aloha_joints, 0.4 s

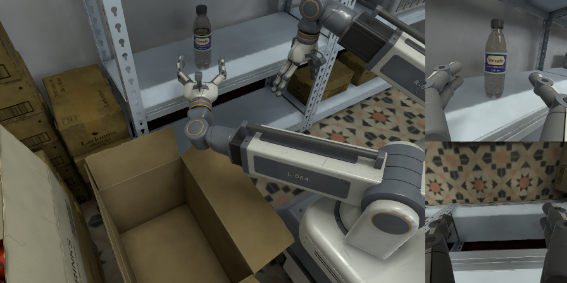R joints -23 107 71 0 -107 -67, 484 14 495, 0 0 -100, 0 100 0, 126, tips 0 -75 146, 12 74 147, -12 74 147. L joints 31 80 15 109 -65 -18, 624 270 572, 84 -49 21, -51 -86 1, 97, tips 0 57 146, 12 -56 147, -12 -57 147. Torso joints 90. Camera -47 630 1072, 58 -34 -74, -50 -86 1
[0.541, 1.389, 0.015, 1.901, -1.133, -0.306, 0.77, 0.000, 0.057, 0.146, 0.012, -0.056, 0.147, -0.012, -0.057, 0.147, -0.402, 1.860, 0.071, 0.000, -1.861, -1.169, 1.00, 0.000, -0.075, 0.146, 0.012, 0.074, 0.147, -0.012, 0.074, 0.147, 0.090]

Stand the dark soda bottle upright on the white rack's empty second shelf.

done
